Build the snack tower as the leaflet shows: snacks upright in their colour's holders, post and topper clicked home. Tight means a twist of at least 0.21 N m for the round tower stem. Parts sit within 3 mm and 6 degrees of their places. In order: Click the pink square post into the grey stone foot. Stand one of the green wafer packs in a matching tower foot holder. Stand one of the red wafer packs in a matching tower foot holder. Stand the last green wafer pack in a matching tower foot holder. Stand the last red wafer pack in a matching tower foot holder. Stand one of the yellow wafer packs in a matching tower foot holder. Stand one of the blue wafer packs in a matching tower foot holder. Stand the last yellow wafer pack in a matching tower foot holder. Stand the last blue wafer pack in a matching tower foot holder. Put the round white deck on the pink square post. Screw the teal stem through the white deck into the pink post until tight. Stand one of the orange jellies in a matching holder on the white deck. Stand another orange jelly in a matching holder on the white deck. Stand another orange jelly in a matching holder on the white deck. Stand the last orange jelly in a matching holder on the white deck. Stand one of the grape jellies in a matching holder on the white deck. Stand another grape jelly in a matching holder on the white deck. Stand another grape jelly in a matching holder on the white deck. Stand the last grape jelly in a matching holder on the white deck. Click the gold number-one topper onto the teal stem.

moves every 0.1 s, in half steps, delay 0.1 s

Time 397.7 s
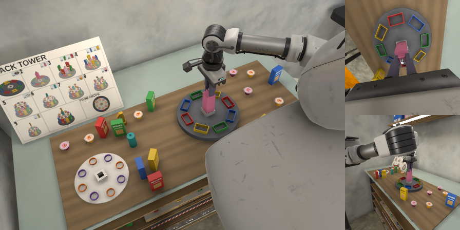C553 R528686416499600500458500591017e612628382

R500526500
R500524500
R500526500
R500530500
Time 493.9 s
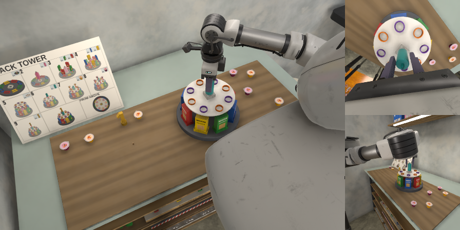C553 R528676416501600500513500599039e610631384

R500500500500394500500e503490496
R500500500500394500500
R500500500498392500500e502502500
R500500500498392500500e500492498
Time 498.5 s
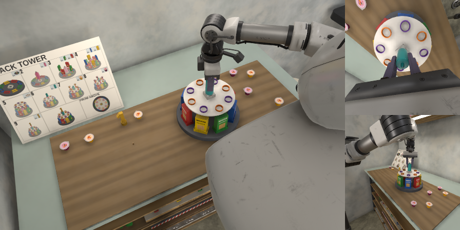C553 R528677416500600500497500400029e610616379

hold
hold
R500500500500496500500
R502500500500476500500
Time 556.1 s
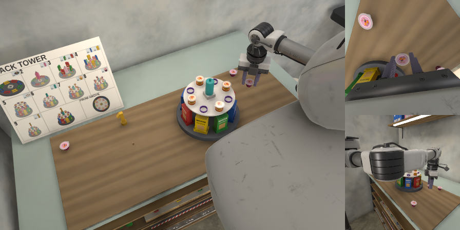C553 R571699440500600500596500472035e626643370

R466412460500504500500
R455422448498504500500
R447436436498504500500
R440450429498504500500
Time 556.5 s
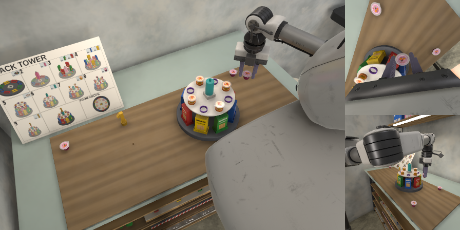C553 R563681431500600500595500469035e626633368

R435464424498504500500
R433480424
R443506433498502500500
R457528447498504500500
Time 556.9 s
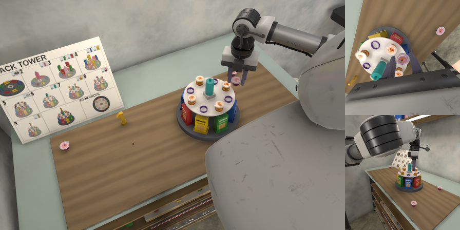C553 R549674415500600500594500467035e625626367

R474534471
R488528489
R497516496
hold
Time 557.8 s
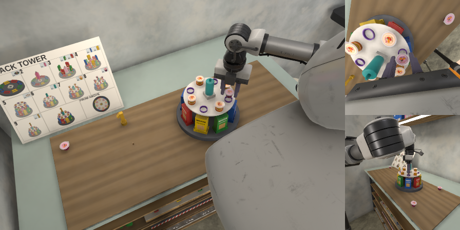C553 R545681409500600500594500465035e624627369

R500516500e504516501
R500512500
R500508500500500500513
hold
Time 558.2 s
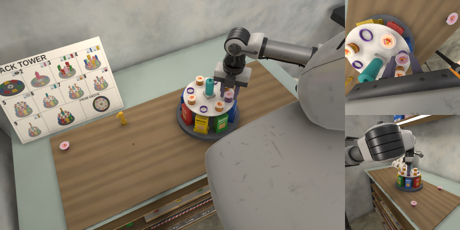C553 R544685409500600500594500465035e624630369

hold
hold
hold
hold
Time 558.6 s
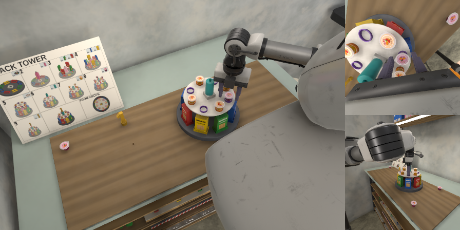C553 R544685409500600500594500465048e625630369

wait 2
R500486500
R500470502500498500506
R504448514500486500500
R506438529500474500500
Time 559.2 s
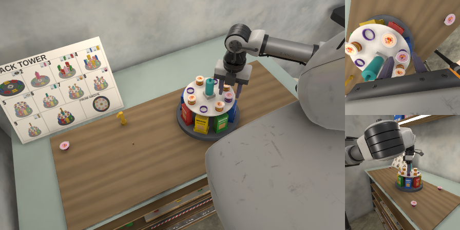C553 R545680410500600500594500467048e624629369

R513460555500468500500
R520492576500466500500
R523520584500466500500
R521538580502464500500
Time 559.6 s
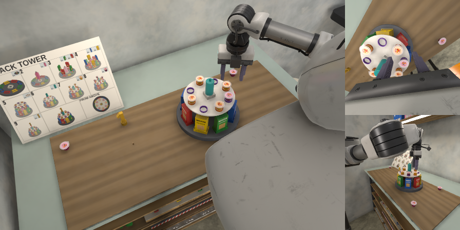C553 R548674423500600499600500491054e622628372

R521546578502464500500
R520550576502466500500
R520552576502466500500
R520552576502464500500
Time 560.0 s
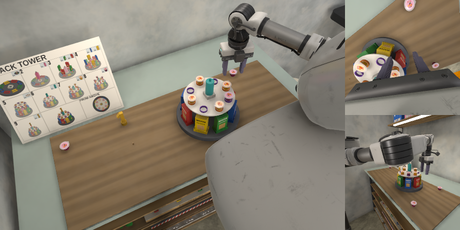C553 R553684440500600499599500517054e618635378

R521550578502464500500
R520552576502464500500
R520554576502466500500
R520554574502466500500
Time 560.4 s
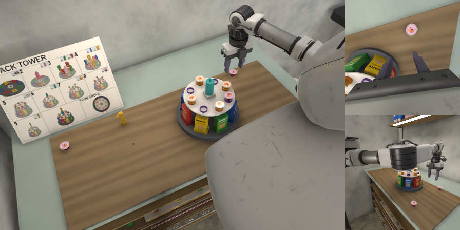C553 R557695456500600499590500543054e612641384

R517552564502468500500
R513546553502474500500
R508536533502482500500
R504526518502490500500
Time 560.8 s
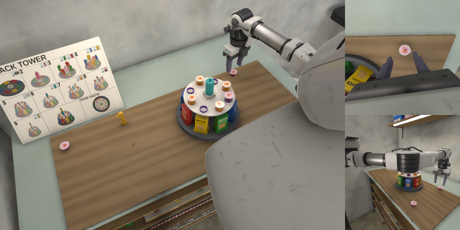C553 R560706468500600499579501561054e605647390

R503514508
hold
hold
hold
R500516500
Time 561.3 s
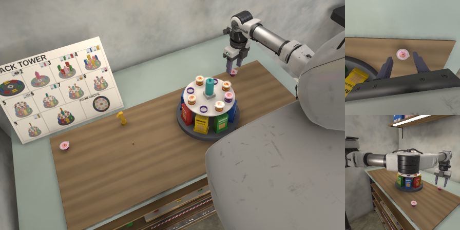C553 R561708470500600500577500564054e604648391

R502532500
R500534500
R500526500
R500514500
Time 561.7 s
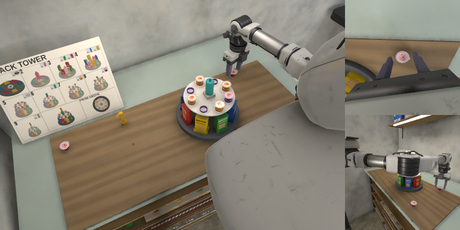C553 R561713470500600500577500563054e604651391

hold
hold
R500500500500500500479
hold
hold
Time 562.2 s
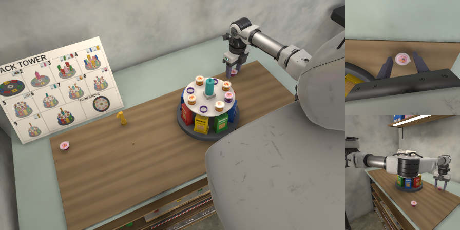C553 R561715470500600500577500563054e604652391

hold
hold
hold
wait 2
R498484498500498500496
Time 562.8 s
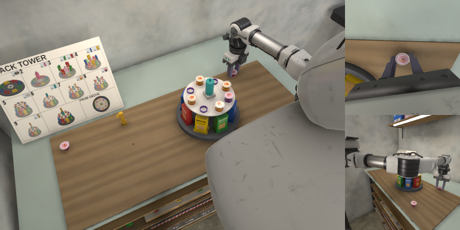C553 R561715470500600500577500563035e604652391

R495466493500496500500
R482444474500488500500
R470428456500480500500
R458422441500474500500
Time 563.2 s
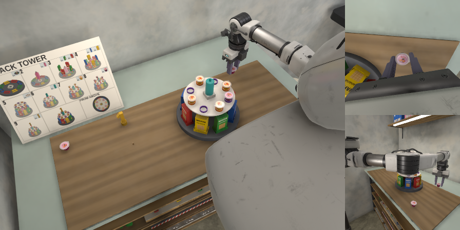C553 R558706466500600500573500568035e605648390

R453424434498472500500
R450428428498472500500
R448430426498472500500e507472491
R446434425498472500500
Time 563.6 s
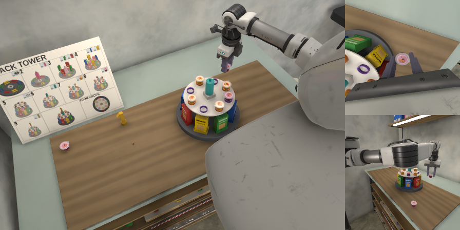C553 R548690452500600501557499582035e609640387

R446440425498472500500
R448458428498474500500
R455478435498478500500
R470502460498486500500
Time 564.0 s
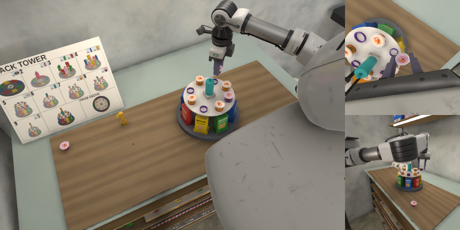C553 R537678436500600501540499592035e610634385

R485516482498492500500
R495516495
hold
R500500500
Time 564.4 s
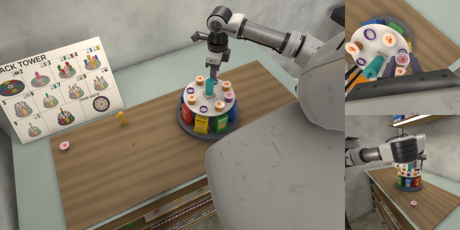C553 R534681432500600500535500594035e610635386

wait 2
R502506500
R504512499
R502518502
R500518502
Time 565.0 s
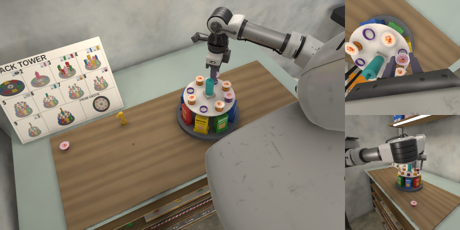C553 R534682432500600500535500594035e610635385

R500514500
R500508500500500500513
hold
hold
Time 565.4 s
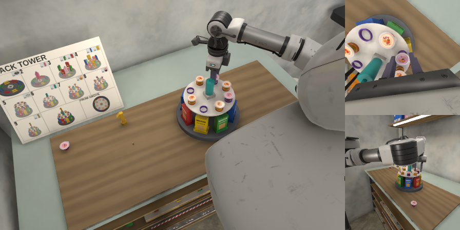C553 R534685432500600500535500594035e610637386

hold
hold
hold
R500484500
R504466497500500500506
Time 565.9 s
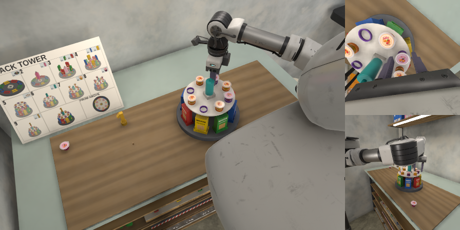C553 R534685432500600500535500594048e610637386

R515440492
R530426486e518440469
R559456474e541450448
R584500461
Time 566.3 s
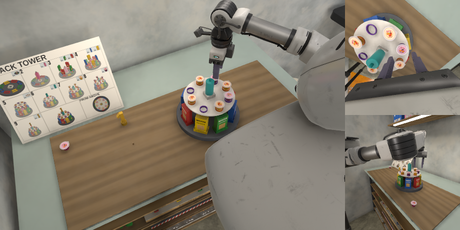C553 R538673431500600500535500594054e612629382

R591536458
R587554460
R584562461
R584564461
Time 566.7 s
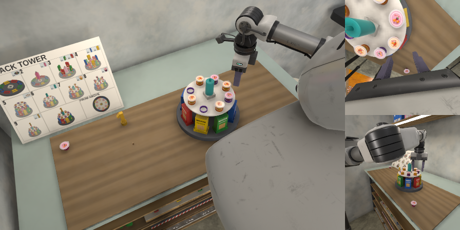C553 R556678422500600500535500594054e626632367

R584564463
R584564463
R582564463
R580564463
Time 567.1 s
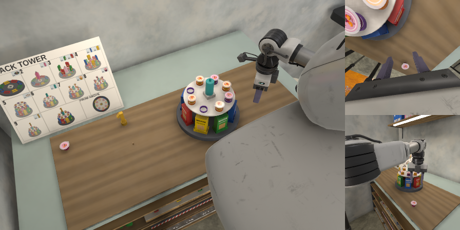C553 R574692414500600500535500594054e637641350

R574558466
R564548469
R545534478
R527520488
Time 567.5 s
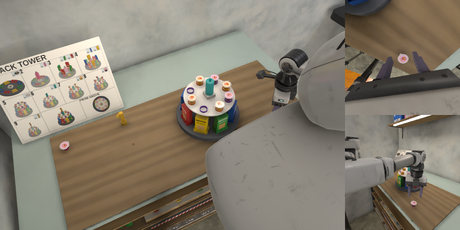C553 R590705406500600500535500594054e643648333

R511510494
hold
R500500500
hold
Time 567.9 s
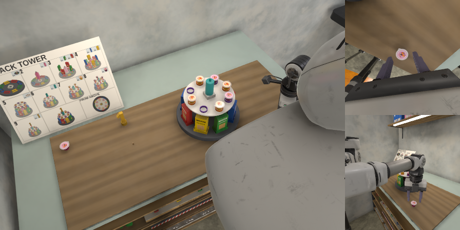C553 R594708405500600500535500594054e643649329

R500502500
R500514500
R500528498
R500532498
R500526500
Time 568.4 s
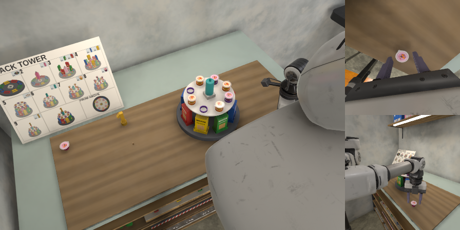C553 R594712404500600500535500594054e643651329

R500514500
hold
hold
R500500500500500500479
hold
